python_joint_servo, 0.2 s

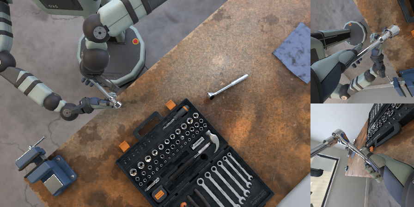R joints 79 3 81 63 -2 -53 19, 427 216 140, -80 53 29, 38 81 -45, 0, tips 54 81 66, 19 36 48, 4 36 44, -10 35 40. L joints 154 42 54 112 52 -45 148, 457 138 253, 65 -52 -55, 63 -4 78, 0, tips 54 -81 67, 19 -67 88, 4 -70 93, -11 -66 88. Torso joints 726. Camera 568 378 984, -11 -1 -99, -6 100 0
right.servo_j([1.373, 0.046, 1.412, 1.095, -0.035, -0.924, 0.338])
right.gripper.move(0.000)
right.move_thumb(0.054, 0.081, 0.066)
right.move_index(0.019, 0.036, 0.048)
right.move_middle(0.004, 0.036, 0.044)
right.move_ring(-0.010, 0.035, 0.040)
left.servo_j([2.684, 0.730, 0.950, 1.955, 0.909, -0.789, 2.574])
left.gripper.move(0.000)
left.move_thumb(0.054, -0.081, 0.067)
left.move_index(0.019, -0.067, 0.088)
left.move_middle(0.004, -0.070, 0.093)
left.move_ring(-0.011, -0.066, 0.088)
torso.move(0.726)

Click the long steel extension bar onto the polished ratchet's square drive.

right.servo_j([1.371, 0.046, 1.406, 1.065, -0.037, -0.953, 0.333])
right.move_thumb(0.054, 0.080, 0.067)
right.move_index(0.019, 0.038, 0.047)
right.move_middle(0.004, 0.038, 0.044)
right.move_ring(-0.010, 0.037, 0.039)
left.servo_j([2.723, 0.760, 0.948, 1.982, 0.932, -0.808, 2.570])
left.move_thumb(0.055, -0.081, 0.067)
left.move_index(0.020, -0.068, 0.088)
